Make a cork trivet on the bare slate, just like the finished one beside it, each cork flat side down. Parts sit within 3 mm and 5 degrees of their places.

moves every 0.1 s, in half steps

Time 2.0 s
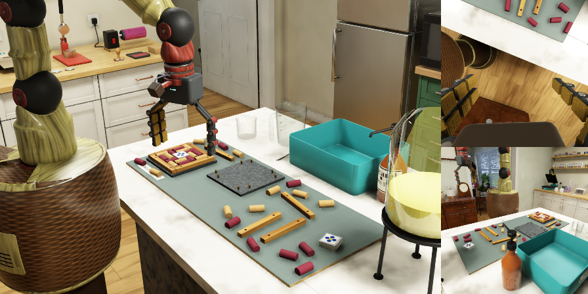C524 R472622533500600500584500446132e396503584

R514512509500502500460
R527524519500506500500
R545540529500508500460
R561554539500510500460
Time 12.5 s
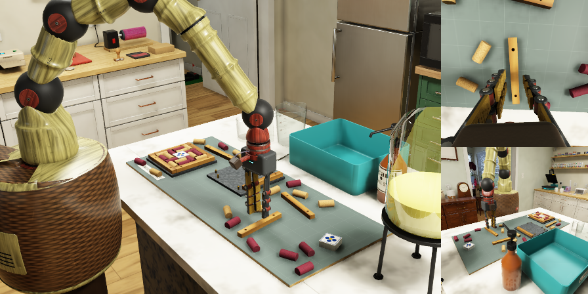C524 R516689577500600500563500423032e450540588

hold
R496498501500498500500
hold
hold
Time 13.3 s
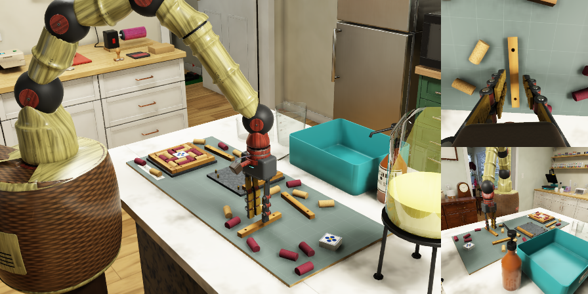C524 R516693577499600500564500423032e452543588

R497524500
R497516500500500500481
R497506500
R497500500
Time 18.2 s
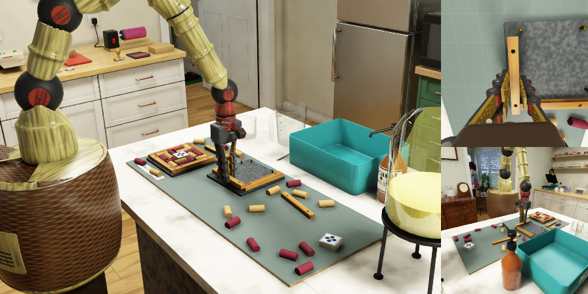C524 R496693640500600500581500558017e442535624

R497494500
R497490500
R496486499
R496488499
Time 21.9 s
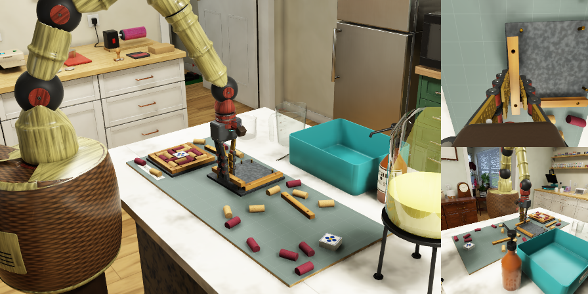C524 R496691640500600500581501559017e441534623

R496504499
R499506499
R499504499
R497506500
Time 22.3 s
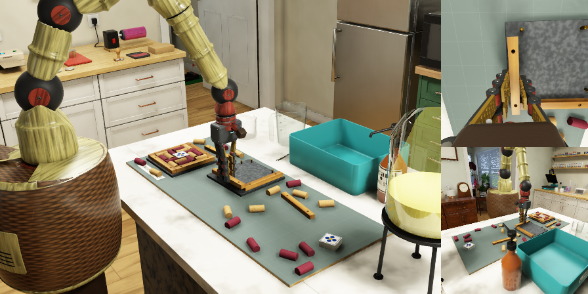C524 R496692640499600500581501559017e442535624

R497506500
R497496500
hold
hold
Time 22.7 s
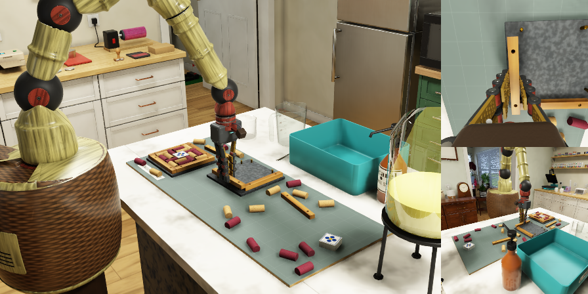C524 R496692640500600500581501559017e442535624

hold
hold
hold
R497492500
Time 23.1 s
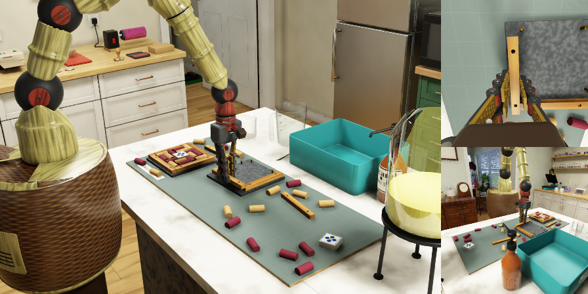C524 R496692640500600500581501559017e442535624

R496488501
R494488500499502499500
R494492500
hold
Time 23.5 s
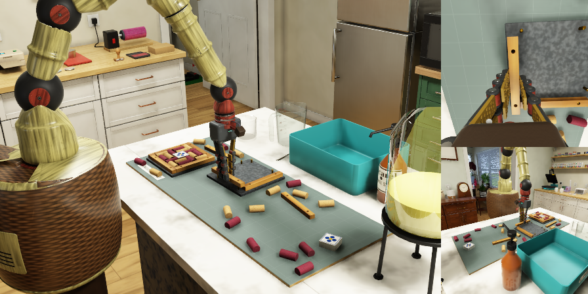C524 R495691640500600499581500558017e440534624

R497496500
hold
hold
R497498500503500500500
R496500499
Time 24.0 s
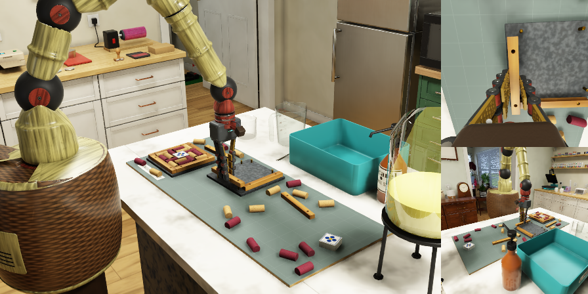C524 R495691640500600499581500559017e441534624

R497502497
R499504499
R497506500
R497508500
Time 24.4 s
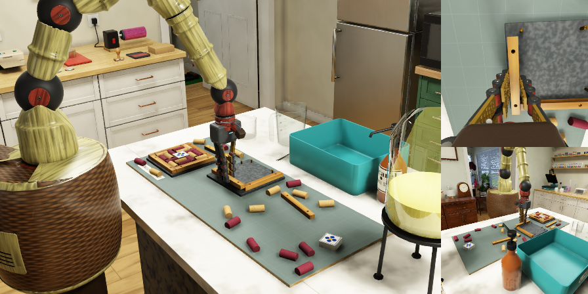C524 R495693640500600500581500558017e442535624

R497508500
R499506499
R499504499501500499514
R497502500
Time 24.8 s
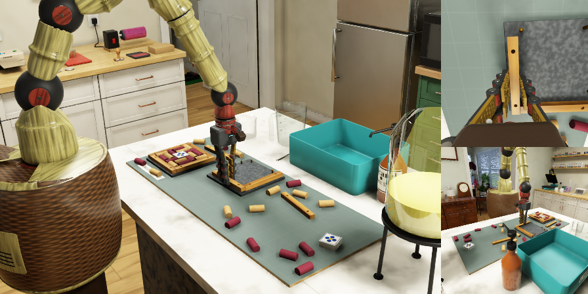C524 R496695640500600501581500558017e443537624

R496500499
hold
R497498500
hold
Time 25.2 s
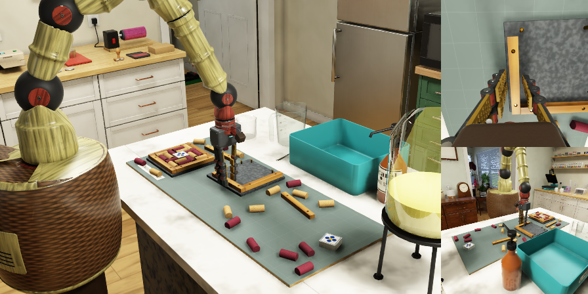C524 R495695640500600501581499558032e443537624

hold
hold
hold
R496488499
R497478497
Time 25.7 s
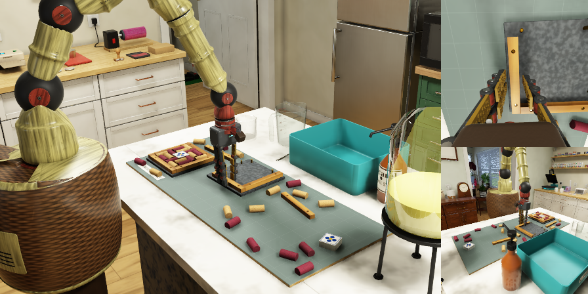C524 R495694640500600501581499558032e442537624

R507468493500502500500
R517464486
R538466471500504500500
R558474454500506500500
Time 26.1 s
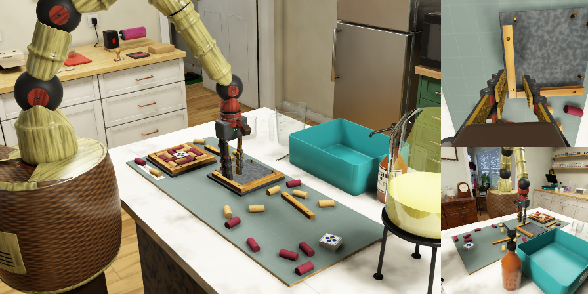C524 R502688636500600501583499556032e442534621

R580486436499508501500
R595494426500510500500
R602498419499512499500
R604496417499512499500
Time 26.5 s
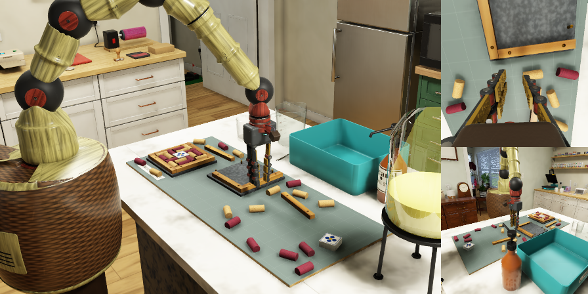C524 R523687619499600501587500550032e451540612

R600496422499510499500
R592496429499510499500
R575498440499508499500
R557502455499506496500
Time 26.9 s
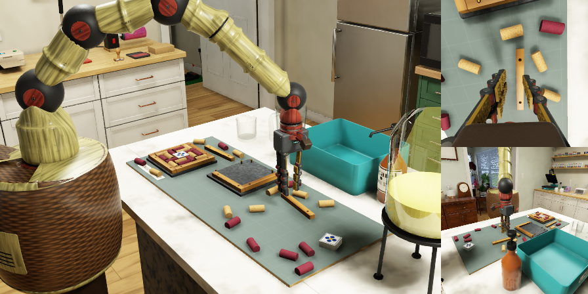C524 R541687605498600501590501544032e461551604

R531506475499504496500
R511506489
R501504496
R500502500
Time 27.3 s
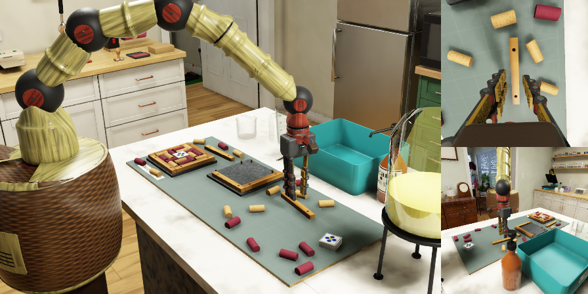C524 R546689602500600500590500543032e464554602

hold
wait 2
R496496499
R496498499
R496504499
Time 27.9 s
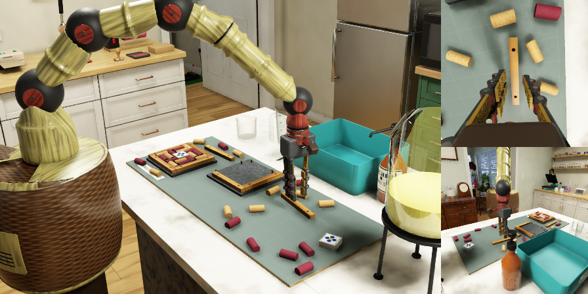C524 R546690602500600500590500543032e464555602

R497514500
R497522500499502501500
R497526500
R497522500500500500500
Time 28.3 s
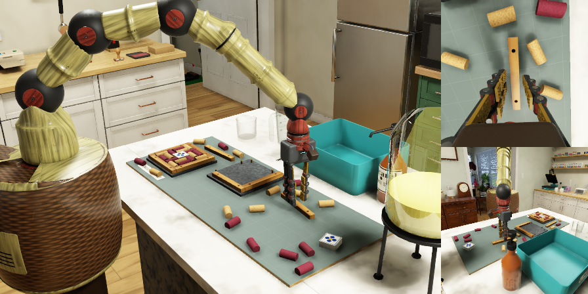C524 R546695602499600500591501542032e466558602

R496516499501500499481
R497506497
hold
R497496500
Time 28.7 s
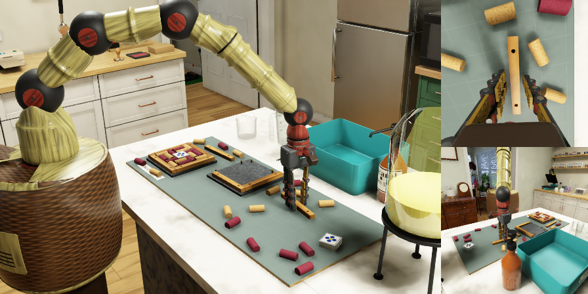C524 R546698602500600500591500542031e466560602

hold
hold
hold
hold
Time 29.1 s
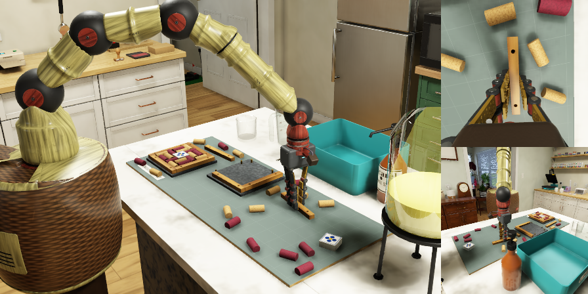C524 R546698602500600500591500542018e466560602

hold
R497486500
R497474500
R496460501
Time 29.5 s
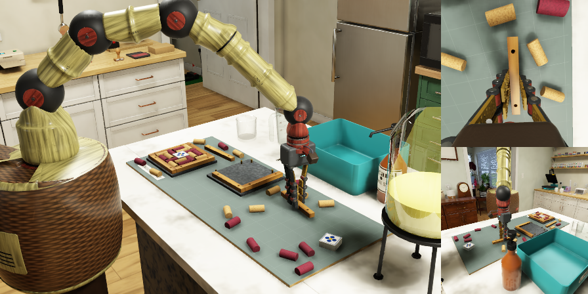C524 R546696602500600500591500542017e466558602

R493456507500498500500
R489460523
R483470542499496501500
R474484571499494501500
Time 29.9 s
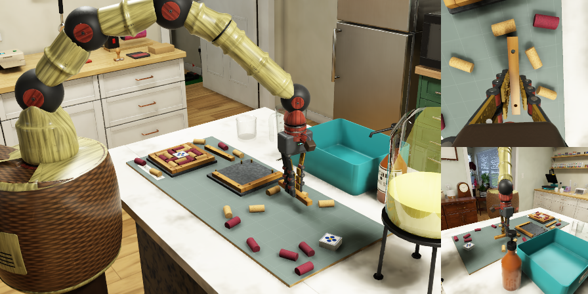C524 R544688607500600500590500544017e463553605

R467492597500492500500
R460496613500490500500
R458494620501490499500
R455496623503490500500
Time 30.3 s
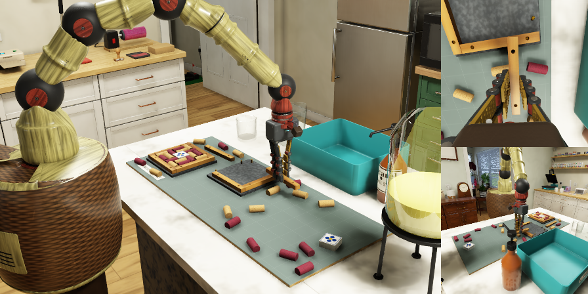C524 R537688631500600499587500550017e459549618

R455496623501490501500
R458496617501492501500
R462498610503492500500
R468500590503492500500
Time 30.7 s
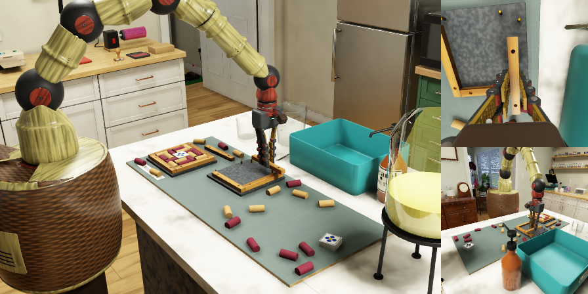C524 R528688657500600499583501555017e454548631

R474502568
R484504538501498499500
R491506517501498499500
R496506504
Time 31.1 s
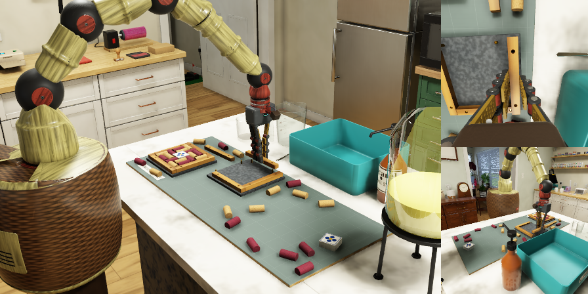C524 R525689667500600500582500558017e453549637

R497502500
R497500500
hold
hold
